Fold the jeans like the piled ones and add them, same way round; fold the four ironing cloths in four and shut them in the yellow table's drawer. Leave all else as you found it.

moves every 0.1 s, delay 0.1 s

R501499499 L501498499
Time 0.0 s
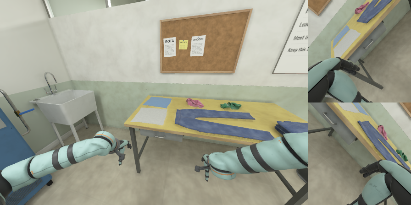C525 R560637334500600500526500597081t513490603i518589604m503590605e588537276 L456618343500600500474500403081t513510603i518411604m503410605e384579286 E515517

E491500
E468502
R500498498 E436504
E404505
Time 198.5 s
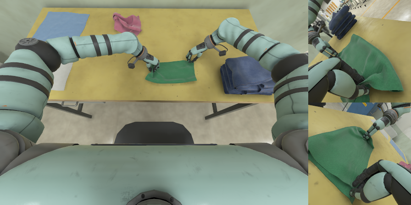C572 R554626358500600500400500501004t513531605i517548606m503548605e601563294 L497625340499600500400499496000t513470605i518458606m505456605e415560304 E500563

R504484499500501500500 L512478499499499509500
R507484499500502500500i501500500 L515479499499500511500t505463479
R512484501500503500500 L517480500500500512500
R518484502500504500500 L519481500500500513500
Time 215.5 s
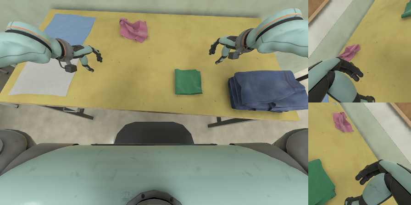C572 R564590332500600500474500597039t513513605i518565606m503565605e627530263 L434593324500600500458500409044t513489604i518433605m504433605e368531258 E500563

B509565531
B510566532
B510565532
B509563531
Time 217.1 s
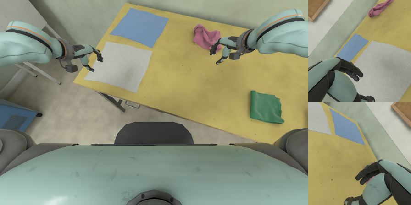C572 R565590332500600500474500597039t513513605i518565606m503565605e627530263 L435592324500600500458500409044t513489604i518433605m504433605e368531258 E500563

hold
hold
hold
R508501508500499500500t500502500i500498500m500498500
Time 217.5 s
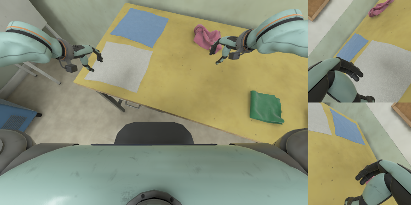C572 R565590332500600500474500597039t513513605i518565606m503565605e628530263 L435593324500600500458500409044t513489604i518433605m504433605e369531258 E500563

R515503517
R518506522500498500500
R520508525
R521509527501498500500
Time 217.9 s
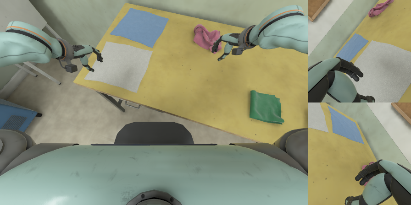C572 R570592339500600499472500596036t513515605i518564606m503564605e627531264 L435593324500600500458500409044t513489604i518433605m504433605e368531258 E500563

R521511528501497500500
R521513529
R521515530501498499500
R520516531501498499500
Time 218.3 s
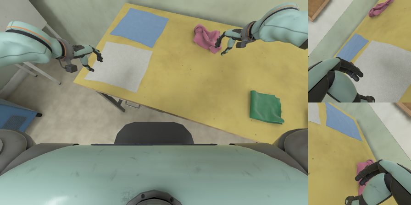C572 R579598352499600500469500595036t513515605i518564606m503563605e625536269 L435593324500600500458500409044t513489604i518433605m504433605e368531258 E500563

R518517531500498500500
R516519530500498500500
R515520528501498499500
R513520526501498499500
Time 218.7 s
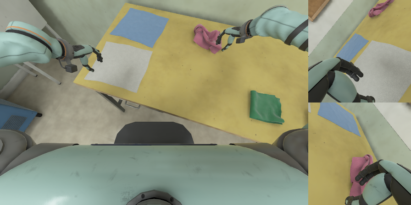C572 R587606366499600499465501594036t513515605i518564606m503563605e621544278 L435593324500600500458500409044t513489604i518433605m504433605e368531258 E500563

R511520523501498500500
R509519520
R507516517501499499500
R503509510
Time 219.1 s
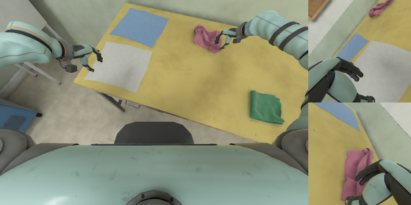C572 R593615377499600500463500593036t513515605i518564606m503563605e613553286 L435593324500600500458500409044t513489604i518433605m504433605e368531258 E500563

hold
hold
hold
hold
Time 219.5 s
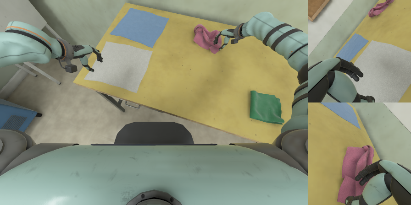C572 R594618379500600500462500592036t513515605i518564606m503563605e611556288 L435593323500600500458500409044t513489604i518433605m504433605e368531257 E500563

R500503500500495501500
R500508501501490501500
R500511502501487500500
R500511503501486500500
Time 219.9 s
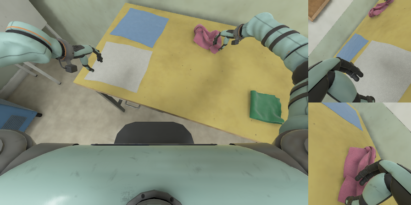C572 R594620380499600501455499589036t513515605i518564606m503563605e609559289 L435593324500600500458500409044t513489604i518433605m504433605e368531258 E500563

R500511502501487501500
R500509501501489500500
R499505500501493500500
hold
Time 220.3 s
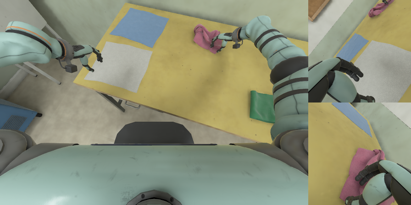C572 R594626381498600502438498579036t513515605i518564606m503563605e600565294 L435593323500600500458500409044t513489604i518433605m504433605e368531257 E500563

hold
hold
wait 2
R500499498
R500500498m500501501
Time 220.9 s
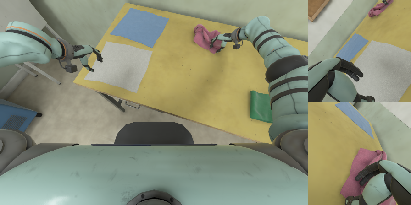C572 R594626382498600502437497577036t513515605i518564606m503563605e599565295 L435593323500600500458500409044t513489604i518433605m504433605e368531258 E500563

R500501499
R500501499
R499500498
hold
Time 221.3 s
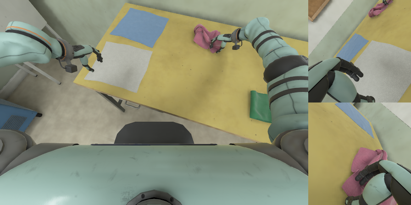C572 R594627382498600502437497577036t513515605i518564606m503564606e598566296 L435593323500600500458500409044t513489604i518433605m504433605e368531258 E500563

R500500498m501500500
hold
R499500498m501500500
Rm500500499
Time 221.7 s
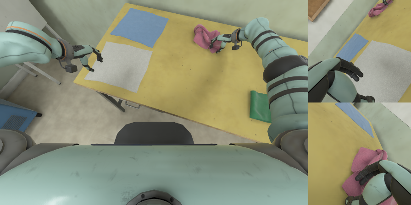C572 R594627382498600502437497577036t513515605i518564606m504564605e598566296 L435593324500600500458500409044t513489604i518433605m504433605e368531258 E500563

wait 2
Ri499500499
Rt500503500i499496500m500498501
R499500499t500505500i500494500m500496501
Ri500495500
R499500500t500505500i500494500m500495500
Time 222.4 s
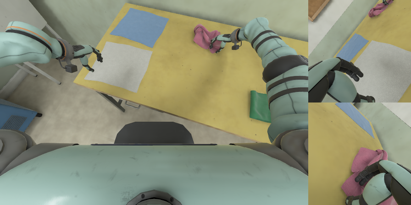C572 R594627382498600502437497577031t513517605i518560606m504562605e597566296 L435593324500600500458500409044t513489604i518433605m504433605e368531258 E500563

R499500500t500505500i500494500m500495500
R499501499t500505500m500495500
R499501499t500506500i500494500m500495500
R498501500t500506500i500494500m500495500
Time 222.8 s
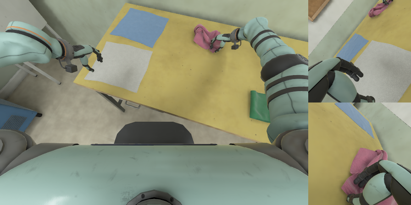C572 R593627383498600502437497577022t513521605i518554606m504557605e596566297 L435593324500600500458500409044t513489604i518433605m504433605e369531258 E500563

R498501500t500506500i500494500m500495500
R498501500t500507499i500493499m500495500
Rt500508499i500493499m500495500
R499501500t500508499i500493499m500495500
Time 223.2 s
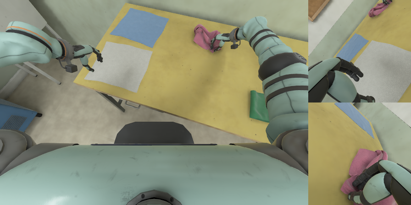C572 R593627384498600502437497577011t512525605i518547606m504551605e594566298 L435593324500600500458500409044t513489604i518433605m504433605e369531258 E500563

R499501500m500495500
Rt500505500i500495499m500496500
Rt500506500m500496500
Rt500507499i500496499m500496500
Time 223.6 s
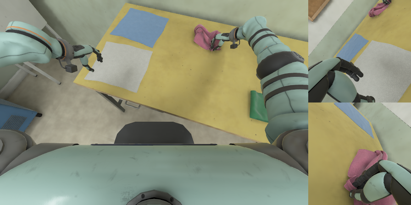C572 R592627384498600502437497577002t512530605i518543605m504545605e593565299 L435593324500600500458500409044t513489604i518433605m504433605e369531258 E500563

Rt500503499m500495500
R500501498t500502499m500495500
Ri499499500m500495500
Rt501512496i499495498m500498498
R500501497t502525490i498486494m500495496
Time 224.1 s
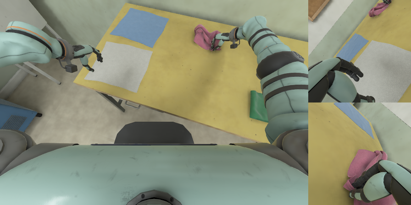C572 R592627384498600502437497577000t513529606i518542605m504541606e593565299 L435593324500600500458500409044t513489604i518433605m504433605e369531258 E500563

Rt505537481i497479488m500491493
Rt505539479i497478487m501489493
hold
hold
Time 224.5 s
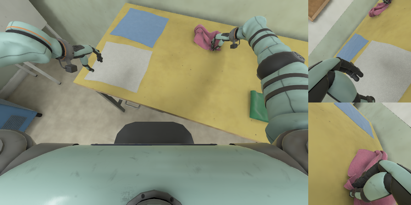C572 R592627384498600502437497577000t513531605i518541605m505542605e593565299 L435593324500600500458500409044t513489604i518433605m504433605e368531258 E500563

hold
hold
hold
R499490495
R497480492m502491495
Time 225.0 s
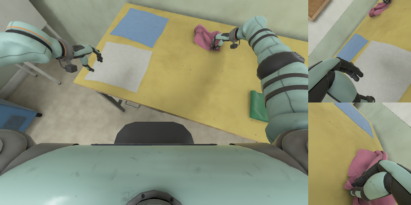C572 R592627384498600502437497577000t513532605i518542605m503539604e593565299 L435593324500600500458500409044t513489604i518433605m504433605e368531258 E500563

R496474490
R495472487
R493471485
R492471483501501501500
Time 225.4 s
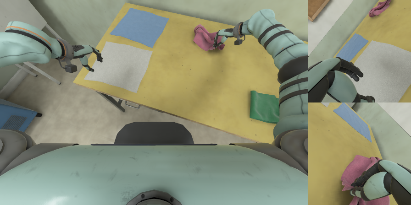C572 R590618380499600502437497577000t513532605i518542605m503539604e606561291 L435593323500600500458500409044t513489604i518433605m504433605e368531257 E500563

R492472481
R492472479501501502500
R491471477e518479481
R490470476502500502500
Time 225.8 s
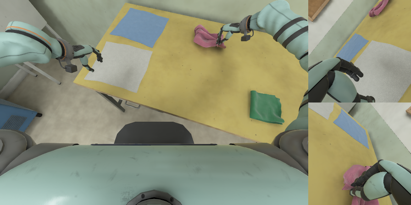C572 R587606372498600504438496578000t513532605i518542605m503539604e616554282 L435593323500600500458500409044t513489604i518433605m504433605e368531258 E500563

R490470476502501503500
R490470476502501503500
R490468477502501502500
R490467478502501502500
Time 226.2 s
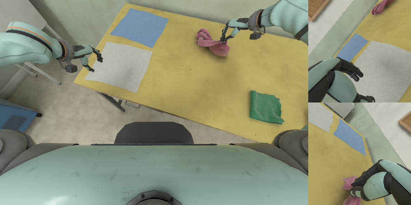C572 R582593362495600507439491579000t513532605i518542605m503539604e623544273 L435593324500600500458500409044t513489604i518433605m504433605e368531258 E500563

R490467479502501502500
R490466479502501502500
R491466480502502503500
R491467481503502503500
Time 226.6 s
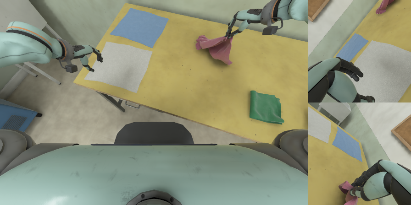C572 R578579353493599511441487580000t513532605i518542605m503539604e627535265 L435593324500600500458500409044t513489604i518433605m504433605e368531258 E500563

R491468482503501502500
R491469483502501502500
R491470483502502502500
R491471484503502502500
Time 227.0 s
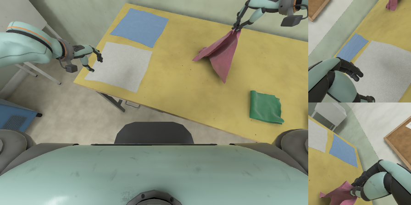C572 R574566345490598515444482581000t513532605i518542605m503539604e629527257 L435593324500600500458500409044t513489604i518433605m504433605e368531258 E500563

R491472485503502503500
R492474486502502503500
R493476488502501502500
R494479489502501501500
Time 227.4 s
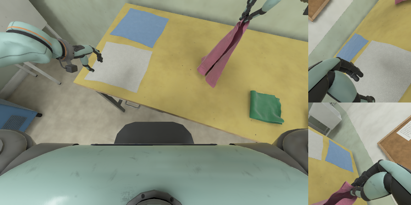C572 R570554339487597520448476582000t513532605i518542605m503539604e629522251 L435593324500600500458500409044t513489604i518433605m504433605e368531258 E500563

R497487493
R499495497
hold
hold
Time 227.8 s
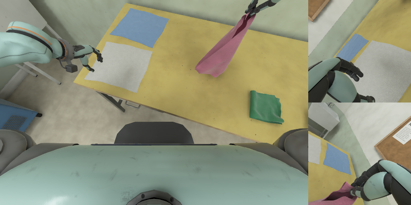C572 R568548336487597522448474582000t513532605i518542605m503539604e629520249 L435593324500600500458500409044t513489604i518433605m504433605e368531258 E500563

hold
hold
hold
hold
